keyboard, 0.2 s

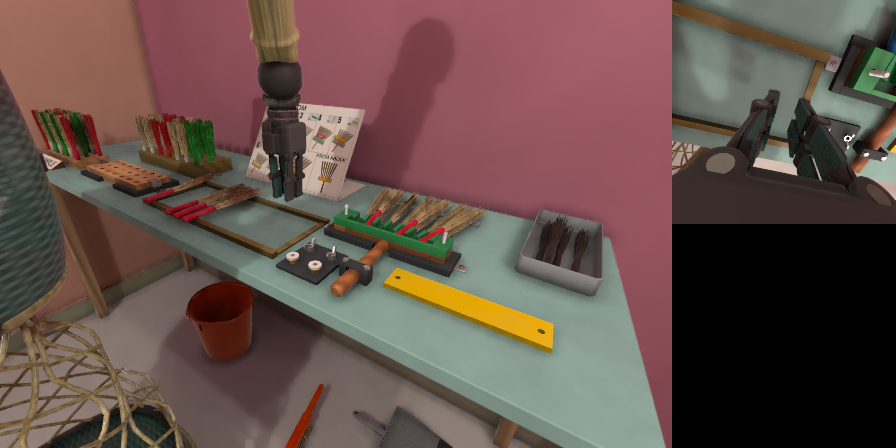R -105 249 666, 1 100 0, 82 -1 -57, 23. Base. Camera 355, 1 45 89, 100 -2 0

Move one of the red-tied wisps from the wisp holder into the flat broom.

> a45 f2 w15
